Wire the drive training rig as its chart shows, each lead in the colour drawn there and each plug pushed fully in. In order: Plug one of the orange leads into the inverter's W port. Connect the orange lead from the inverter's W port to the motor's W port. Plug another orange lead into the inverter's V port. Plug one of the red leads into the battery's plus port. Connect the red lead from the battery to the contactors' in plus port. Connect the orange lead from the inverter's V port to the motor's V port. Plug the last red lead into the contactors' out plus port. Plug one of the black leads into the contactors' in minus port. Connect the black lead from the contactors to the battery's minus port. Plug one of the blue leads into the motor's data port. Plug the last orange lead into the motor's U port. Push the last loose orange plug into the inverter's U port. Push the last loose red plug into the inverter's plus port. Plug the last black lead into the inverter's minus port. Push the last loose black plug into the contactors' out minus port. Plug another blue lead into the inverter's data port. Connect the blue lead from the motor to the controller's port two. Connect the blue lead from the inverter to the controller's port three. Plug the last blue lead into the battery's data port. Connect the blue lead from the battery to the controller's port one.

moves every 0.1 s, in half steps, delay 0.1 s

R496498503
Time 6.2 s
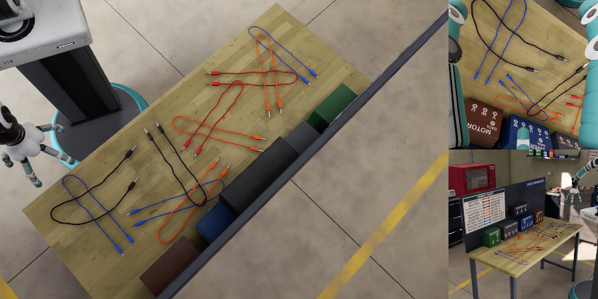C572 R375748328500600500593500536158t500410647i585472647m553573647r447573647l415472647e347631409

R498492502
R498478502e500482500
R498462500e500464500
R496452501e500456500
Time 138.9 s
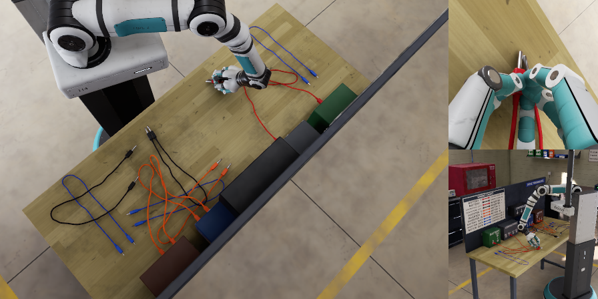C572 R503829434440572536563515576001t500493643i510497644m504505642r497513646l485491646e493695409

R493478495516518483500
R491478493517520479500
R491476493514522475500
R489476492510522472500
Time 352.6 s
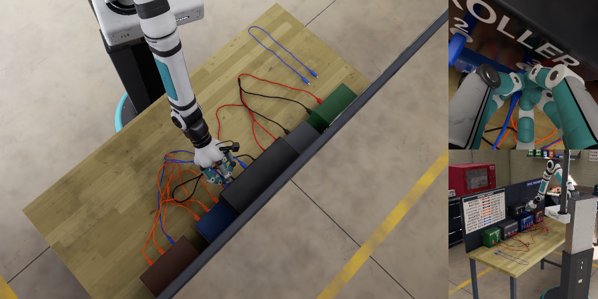C572 R509771314545568442412523458002t500493643i509497643m504505642r496512645l489492645e459638393

R512498486
R512498486
R510496488
hold
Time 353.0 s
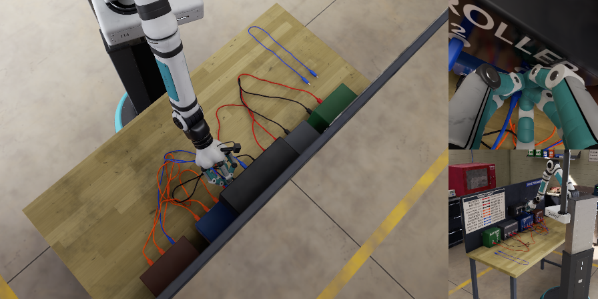C572 R510771313545567441412523458002t500493643i509497643m503505642r496512645l489492645e460639393

hold
R505498493t500511492i481506486m490485487r511480484l521511484
R502498498t500504498i493502496m496495496r504493496l508504496
R500498500t500499500i500501500m500501500r499500500l500500501
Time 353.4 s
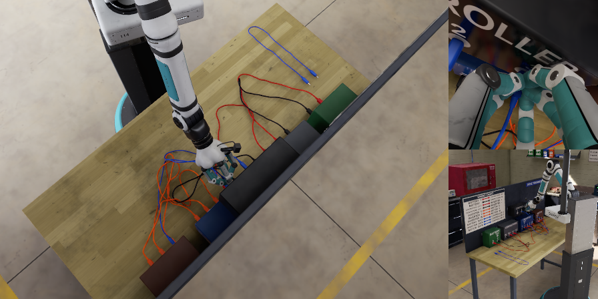C572 R510771313545567441412523458002t500492643i509497643m503505642r496513645l489492645e460639393

R498496500i500500499l499500500
R494496503t500500499i500500499m501501500r500499499l500500499
R491496506t500500499i500500499r500499499l500500499
R489496508t500498499i502499499m502502500r499501499l499500499
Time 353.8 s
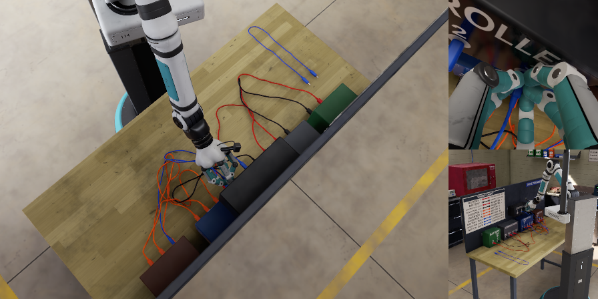C572 R510771314546566441412523458007t500490644i512496644m504507643r494515646l486490646e460639393

R489494510t500493501i506498501m506507502r496503500l494500500
R486490514t500487502i511497502m509512503r493506500l488500500
R481482519t500486502i512496502m510513503r492507500l488500500
R475470524t500490502r493505501l492500501
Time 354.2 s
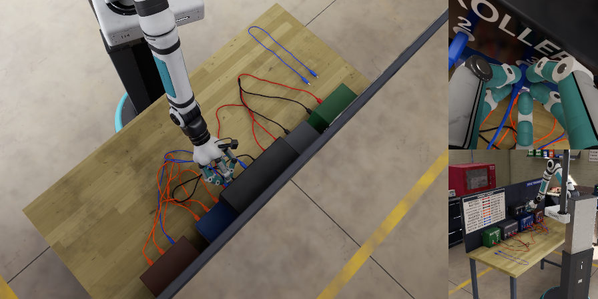C572 R507769316546566441412523458024t500480645i520494645m511515645r489519646l478490646e459637394

R472462527i505498501m504506502l497501501
R472458527t500497501i503499501m502503501
R475462524l500501500
R484476515m501501500
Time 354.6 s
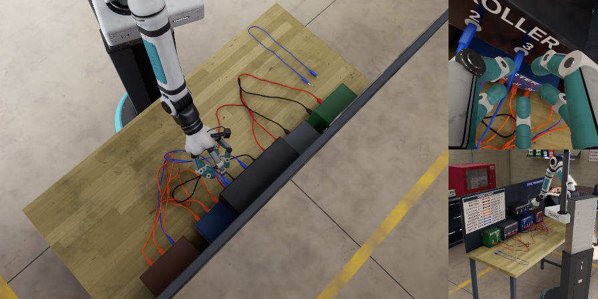C572 R502761322546566441412523458039t500472646i526491646m516522647r484523647l473491647e454630401

hold
hold
hold
R497496519
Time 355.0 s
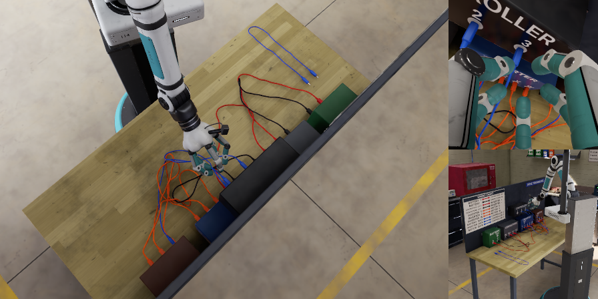C572 R501760322546566441412523458040t500471647i527491647m517523647r484523647l473491647e452628404

R500498536
R512504553
R528512562
R542520572502500500500
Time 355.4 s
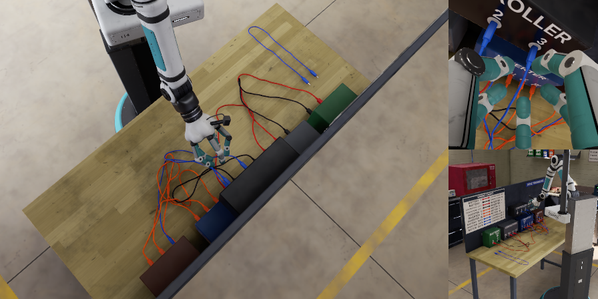C572 R503760331546566441412523458040t500471647i527491647m517523647r484523647l473491647e453627406

R551526577
R555526578
R557526576502502502500
R557530576
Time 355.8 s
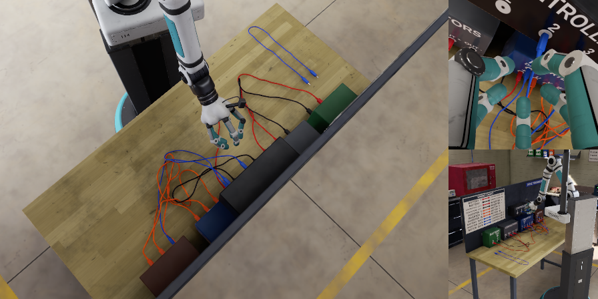C572 R515766348545567441412523459040t500471647i527491647m517523647r484523647l473491647e463628410

R559530576
R558530574502500500500
R558530574502502502500
R558532574
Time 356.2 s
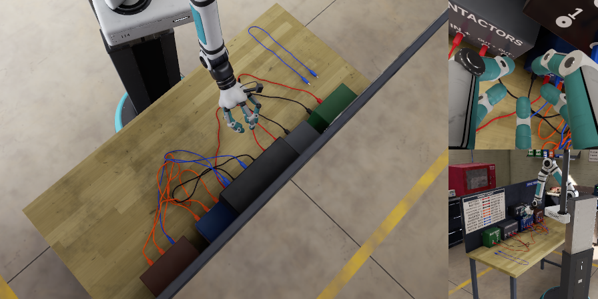C572 R528773364544569442411523460040t500471647i527491647m517523647r484523647l473491647e476632416

R560532573502500500500
R560532572502500500500
R560532570502502502500
R562532571
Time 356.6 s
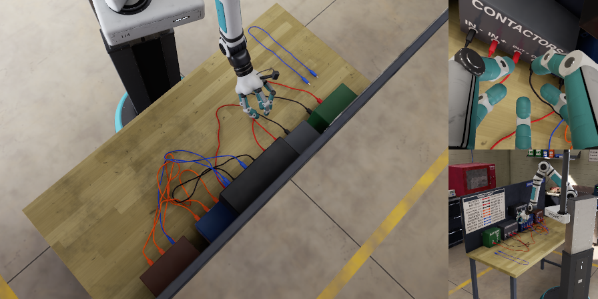C572 R542781380542569442410522461040t500471647i527491647m517523647r484523647l473491647e489638425

R562532571502500500500
R560534570502500500500
R560534570504502501500
R562534569
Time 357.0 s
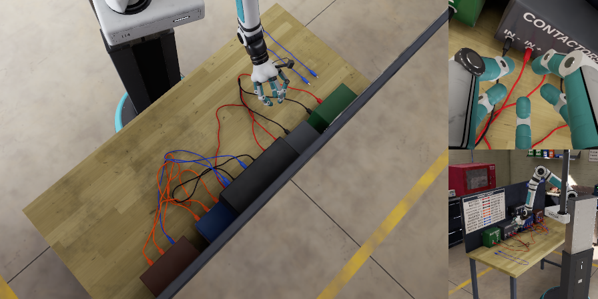C572 R556789395541571442410522463040t500471647i527491647m517523647r484523647l473491647e500646436

R564534569
R562536569502500502500
R561536567
R561536567502502500500
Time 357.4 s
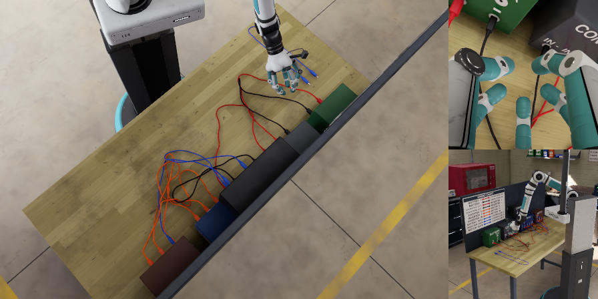C572 R571798411539572443409521464040t500471647i527491647m517523647r484523647l473491647e508656446

R561538567502502500500
R561540565
R559540564502500502500
R559542564504500501500
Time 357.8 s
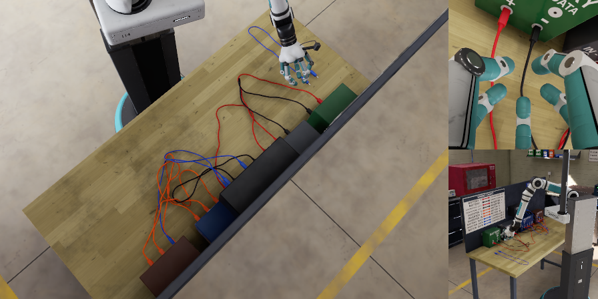C572 R585807426538573443408521466040t500471647i527491647m517523647r484523647l473491647e514668456

R559544564
R551544555502500500500
R541540544
R529536532
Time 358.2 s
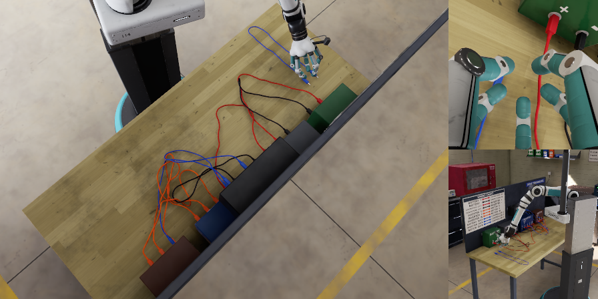C572 R597817439537574444408520467040t500471647i527491647m517523647r484523647l473491647e518683464

R517530518
R505516507
hold
hold
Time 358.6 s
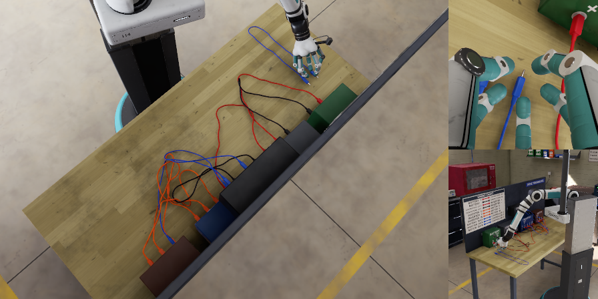C572 R601823442537574444408521467040t500471647i527491647m517523647r484523647l473491647e519693466

hold
hold
hold
R498498498
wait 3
R493506491
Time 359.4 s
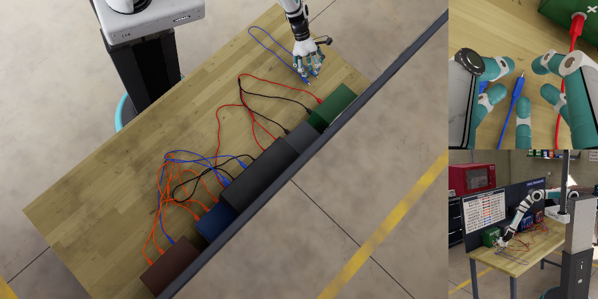C572 R601823442537574444408521467040t500471647i527491647m517523647r484523647l473491647e519692466

R487514482500498500500
R487522482
R488528486500498500500
R493526491
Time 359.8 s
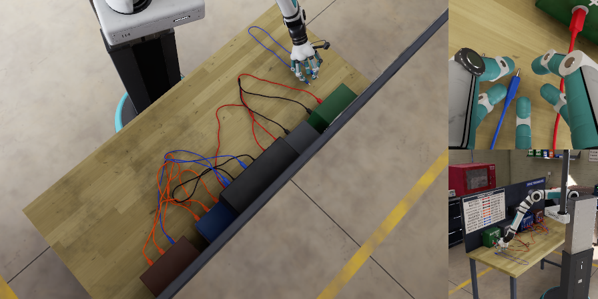C572 R599827439537574445408521466040t500471647i527491647m517523647r484523647l473491647e519694465

R495522497
R498516500
R498512500
hold
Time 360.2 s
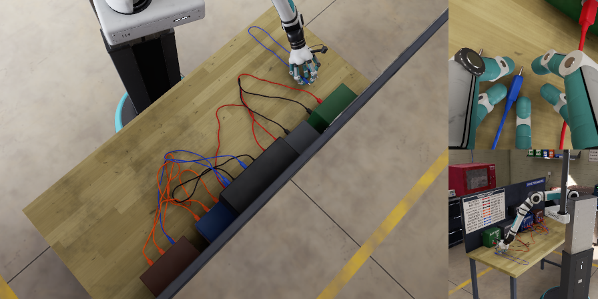C572 R599831438538574445409521465040t500471647i527491647m517523647r485522647l474492646e520699464

Rl498500501
Rt500502500i498500500m499499500r499499501l499501501
Rt500505500i495502500m497496500r501496501l503502501
Rt500508500i492503500m495493500r503493501l506503501
Rt500510500i490503500m494491500r504492500l508504501
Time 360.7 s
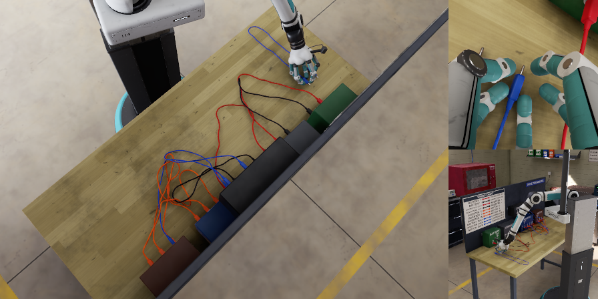C572 R598832439538575445409521465033t500475647i524492647m515521647r487520647l478492646e520699464

Rt500511500i489503500m493490500r505491500l509504500
Rt500505500i496501499m497496499r501498499l501501499
Rt500503497i493502495m496495495r504492494l507504494
Rt500508492i485505488m491488488r510483486l517508487
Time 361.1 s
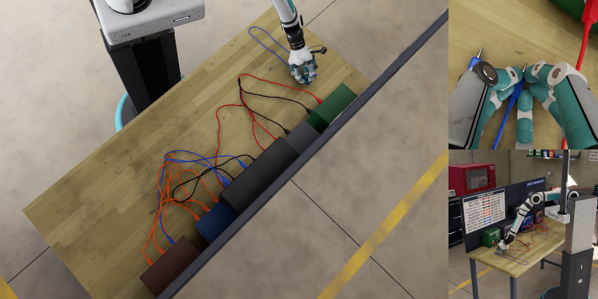C572 R598832438538574445409521465015t500485647i514495646m509512646r491515647l483492647e520700464

Rt500515488i477508481m486481482r515476479l526511480
Rt500514490i480507484m488483484r513477481l523512482
Rt500512492i483506486m489485487
Rr511478483l521513483
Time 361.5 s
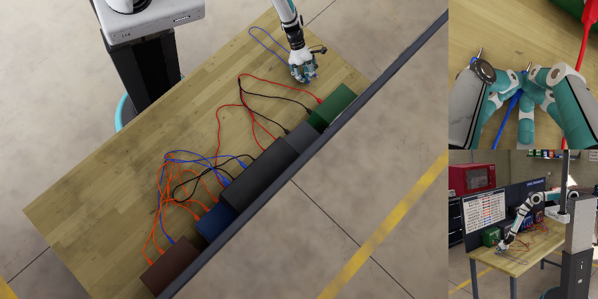C572 R598832438538574445409521465005t500489642i507497640m505507640r496512643l489492643e520700464

hold
Rr510478483
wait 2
R494490501
R492480499
R488470490
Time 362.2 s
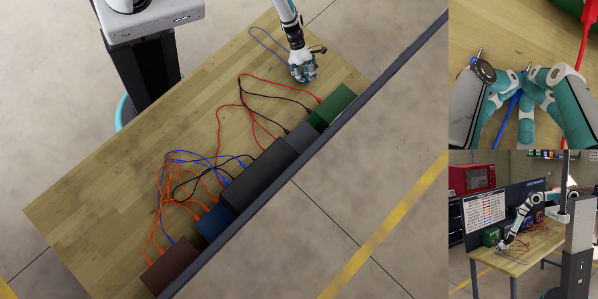C572 R598832438538574445409521465005t500489642i507497640m505507640r496512643l489492643e520699464

R484466478500498500500
R483458466502496500500i484506487r511478482
R483454454502496502500
R482450440503496504500
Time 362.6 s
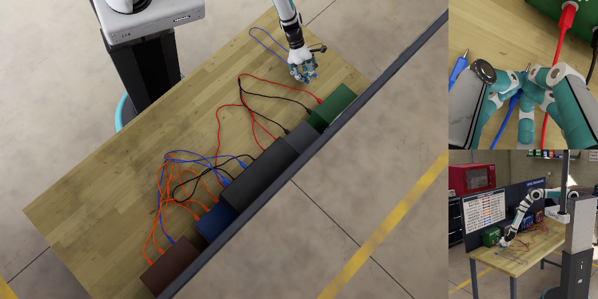C572 R596824434539575446409521464005t500489642i507496640m505506640r497512643l490492643e519689461

R481452432505496503500
R482454426504496501500t500492505i510498506m505508506r492503503l492502504
R484460424502494502500t500496505i507499506m503505506
R487468429503494504500i505500505r493502503
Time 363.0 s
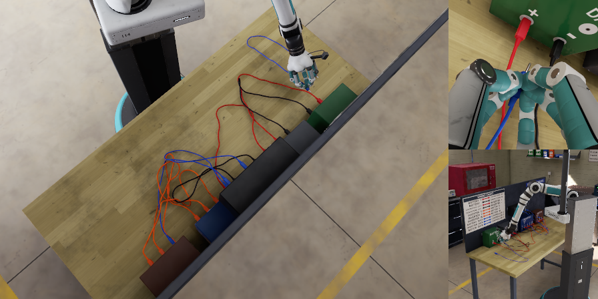C572 R592814420539577449410520461007t500488643i509496641m506507641r496513644l489492643e517677451

R492480436503496504500t500502501i500501502m500500502
R498494452t500504500i497501501m498497501r499501501
R501504469t500504498i495502497m497495497r504495497l506502497
R500504486t500501500i499500500m500499500r500499500l501500500
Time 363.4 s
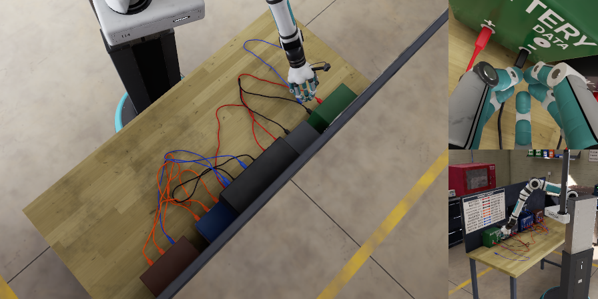C572 R591810406539579452411519459014t500487646i513496646m508511647r489515646l482494646e515672441

Rt500501500i499500500m500499500r502498500l503501500
Ri499500501m500500501r501498501l502501501
Rt500501500r502497501l503501501
Rt500497500i502499500m502502500r501499500l501500500
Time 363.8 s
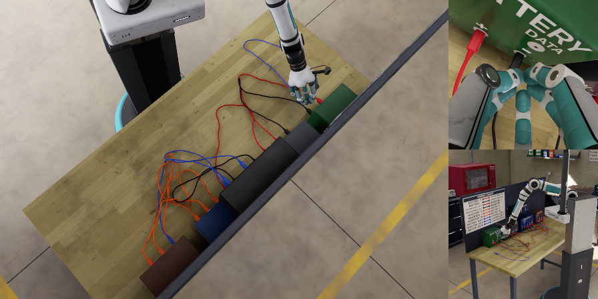C572 R591811404539579452411519459010t500488646i512496647m507510647r491513646l485495646e516673440

R493498509500502500500t500494500i505498500m504505500r498503500l497499500
R489498518502506502500t500491500i508497500m506507500r496506500l493498500
R488504528502512502500t500490500i510497500m507509500r494508500l490497500
R491512536504514501500t500489500i511497500m507509500r493509500l489496500
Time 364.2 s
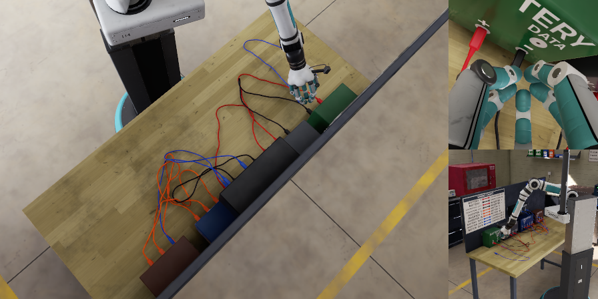C572 R591811406538579452410519461018t500482646i516495647m510514647r490514646l484495646e516673441

R496522541505518503500m505507500
R503528542505520503500
R508532537505518503500
R510530527505516503500
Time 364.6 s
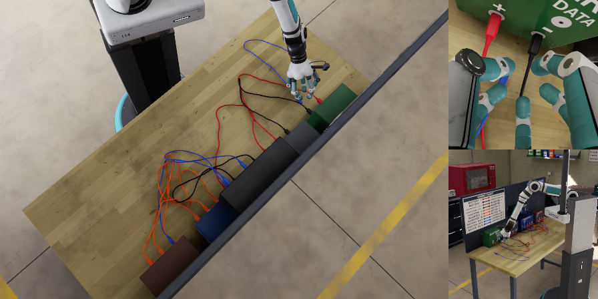C572 R590816414529581450405518474039t500472646i526492647m516522646r484522646l474491646e518678447

R510524513504514501500
R511518502504510499500
R506510499502506500500
hold
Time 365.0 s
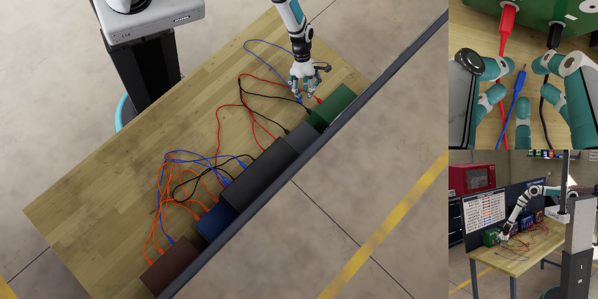C572 R593822417523583450403517484041t500472646i527492647m517523647r483523646l473491646e519686449

hold
hold
hold
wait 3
R491506495500498498500t500502500i497501500m498498500r502498500l502501500
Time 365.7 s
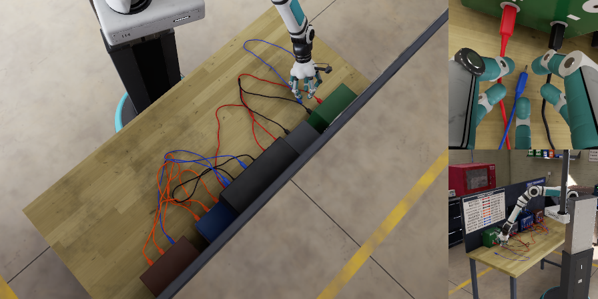C572 R593823417522583450403517485041t500472646i527492647m517523647r483523646l473491646e520687449

R486514490498494498500i497501499m498498499r502498499l502501499
R484524488496492499500t500509496i487504494m492489494r508490494l512504494
R486528490496492499500t500502500i498500500m499498500r501499500l501501500
R491526495t500503499i496501499m498497499r502497499l503501499
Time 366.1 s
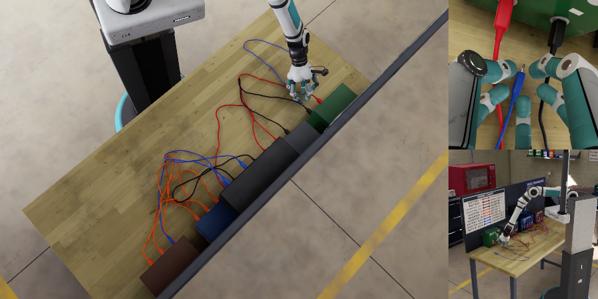C572 R591827415525582449403517481027t500477645i519494644m512517644r488517643l480493643e520688448

R496522499t500509496i487504493m493490494r507490494l512504494
R498518500t500499501i503499502m501503502r498502502l498500502
R498512500t500502500i497501499m498498499r502498499l502501500
Rt500494504i510497505m505508505r494508506l491498506
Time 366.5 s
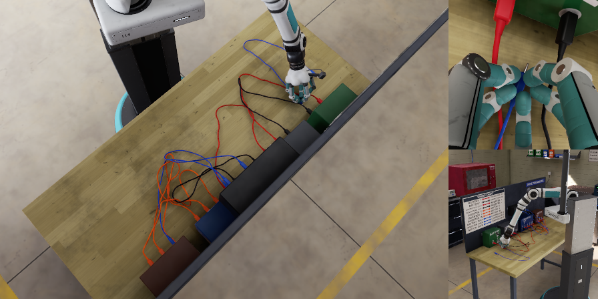C572 R591831415526582449404518479019t500480644i516495643m511514643r492513641l484494643e520693448

Rt500496502m505507504r492509507l491498505
R496504499t500498501i503499502m503504503r492508506l494499503
Rt500504500i496501501m498498501r496503505l501502501
Rt500508500i492503500m495493500r498500504l506503500
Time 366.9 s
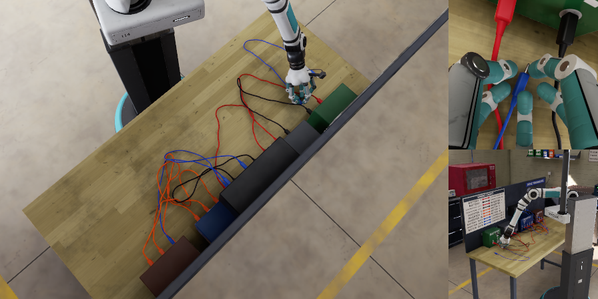C572 R591831415526582449404518480025t500477646i521493646m514519647r493513642l479492646e520693448

Rt500510500i490503500m493491500r500497504l508504500
Rt500505500i495502500m496495500r497501504l504503500
Rt500505500i495501500m496495499r497500504l504503500
Rt500503499i496501498m496496497r497501502l503502498
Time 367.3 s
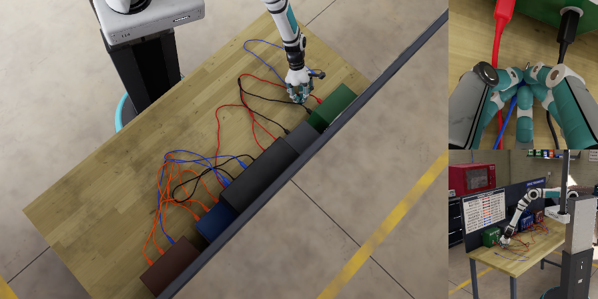C572 R590832415526582449404518480009t500486647i513496647m509512648r497508643l486495647e520694448

Rt500510495i486505492m490487491r503493496l514505492
Rt500517490i477508484m484479483r509485488l523508484
Rt500518488i475508481m483478480r511484485l525509481
Rt500515489i477507482m484479481r510486487l523508483
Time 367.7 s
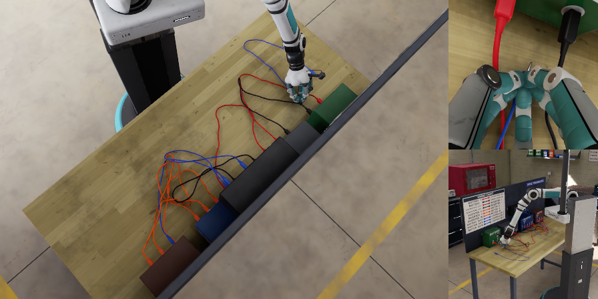C572 R590832415526582449404517479000t500491645i508498645m507508646r497504642l490496645e520694448

Rt500498502i502499502m501502501r496506505l498500502
Rt500499501i498500500m498498499r497503503l501501500
Rt500504498i493502496m495493495r500499500l506503496
Rt500501500i500499500m498498500r496504504l501501500
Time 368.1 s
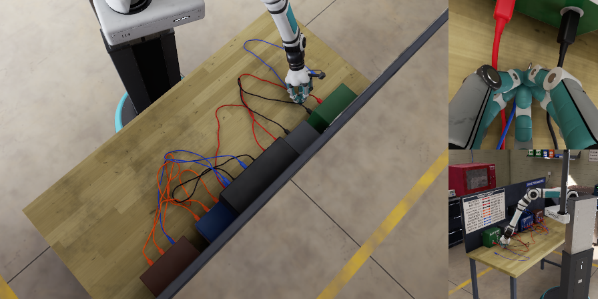C572 R590832415526582449404518479003t500489646i510497646m508510647r497505643l489496646e520694448

Ri501499500l501501500
R498498500
R498496500t500501500m497497498r496505504l503502500
R498492500t500499500i501499500m498498498r494507505l502501500
Rt500495499i504498500m501501497r492511504l498500499
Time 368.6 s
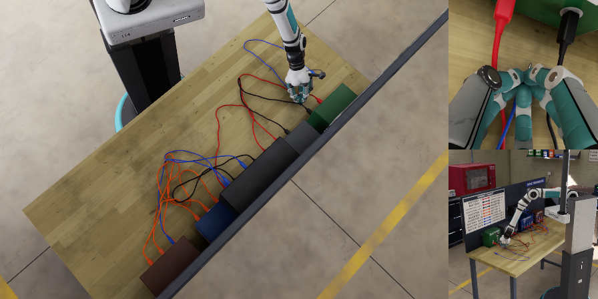C572 R591832415526582449404518480005t500488647i511497647m508511648r496506644l487496648e520693448

Rt500492499i507497500m503505498r493510501l494498498
Rt500490500i510497500m506508500r491512501l489497498
Rt500492500i509497500m506508501r490513501l487496499
Rt500495500r489513502l488496499
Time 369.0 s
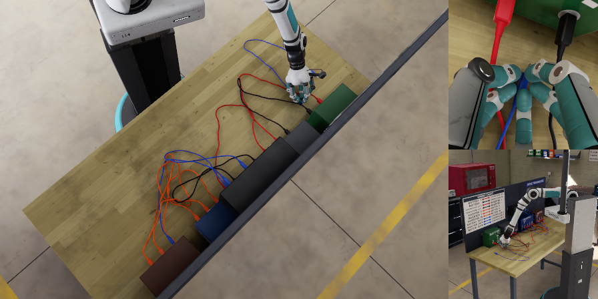C572 R591831415526582449404518480018t500481646i517494646m510514646r492513645l483495646e520693448

Ri503499500m503504500r489512503l491497500
R494502499m502504500r490510504
Rr490509505l496499502
Rm502503501l498500502
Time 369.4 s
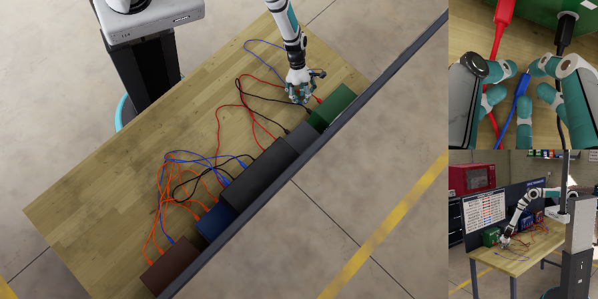C572 R591830415526582449404518480031t500476646i523492646m514519646r487520643l474491645e520692448

Rr490508506l499501502
hold
Rr490508506l500502501
Rm500501501r489508506l501501501
Rm500500501r489508507l501501501
R494510499498500498500l502501501
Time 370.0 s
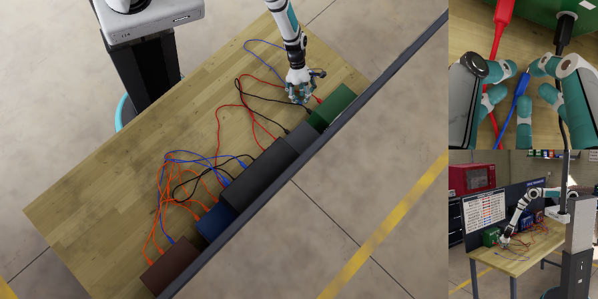C572 R591830415526582449404518480033t500476646i523492646m515521647r487520645l474492647e520692448

R493516497495502497500r488509506
R493520495
R493520493496500499500r485511507l501501500
R495522493495500497500r483513508
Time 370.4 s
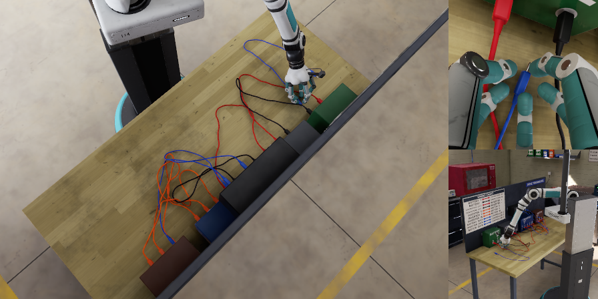C572 R590831415526581447404518480029t500476646i523492646m515520647r491516644l477492647e520693449

R495524493495502497500t500501500i499501500m498498499r489507506l503501499
R495522493t500505500i495502500m496495499r494502504l506502499
Rt500508500i492503500m494493500r496499504l508503500
Rt500510500i490503500m494492500r497498505l509503500
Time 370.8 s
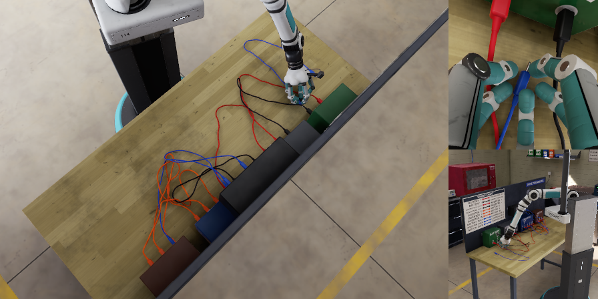C572 R590832414527579445404519480019t500479647i521493647m512517646r497510641l482494646e520695449

Rt500505500i495501500m497496500r493503506l504502500
Rt500505500i495502500m496495500r494503507l504502500
Rt500503499i495502498m496495497r494504505l505502498
Rt500510494i486505491m489486490r499496499l515506491
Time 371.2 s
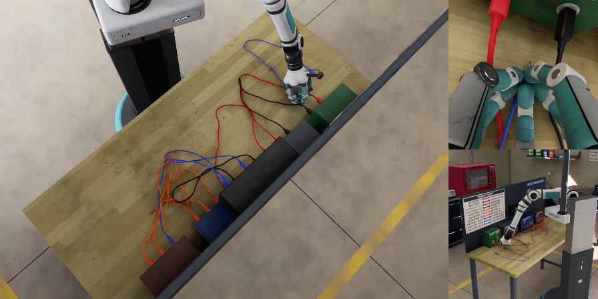C572 R590833414527579445404519480006t500487647i513496647m510512648r500504641l487495647e521696449

Rt500518489i476508483m483478481r506488491l526509482
Rt500519488i475508481m482476479r508487489l528510479
Rt500519487i474509479m481476477r509486487l529510477
Ri475508480r509486488
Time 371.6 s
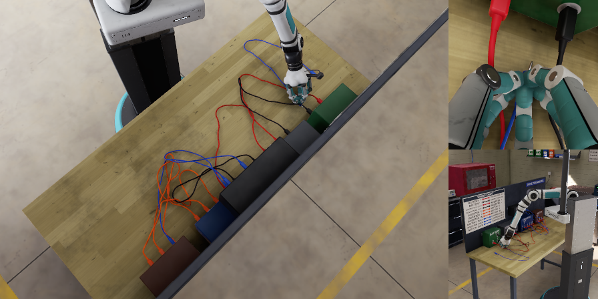C572 R590834414527579445404519480000t500491645i509497644m508509646r500501639l490496646e521696449

Rt500498502i503499502m499502501r493509508l499500501
Rt500501500i497501499m495496497r496505505l505502497
R495498497t500509494i486505491m489487489r502496498l516506489
R495496497t500514491i481506487m486482485r504492494l522507485
Rt500507495i488504492m490488490r500498498l514505490
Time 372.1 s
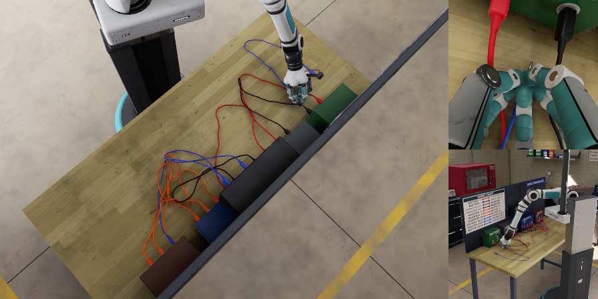C572 R590833414527579445404519480000t500489646i510497645m508510647r500502640l489496647e521696449

Rt500495499i503499498m499501497r492510504l499500497
R498496500t500486501i513496501m506510500r486517507l488496500
Rt500487502i513496502m507511501r486518508l487496501
Rt500491502m507510501r488516507l487496501
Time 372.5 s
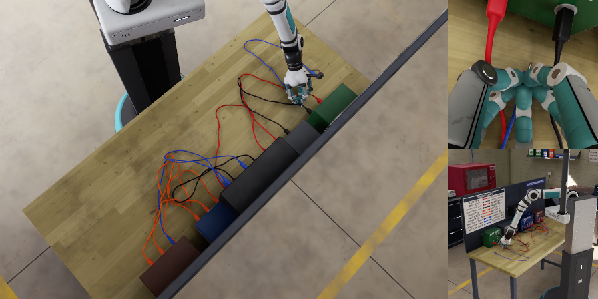C572 R590833414527579445404519480008t500485645i513496644m509512645r497505640l487496645e520695449

Rm506508501r487515507l490497501
Rr486515507l492497501
Rm503504501r484516508
Rr483517509l495499502
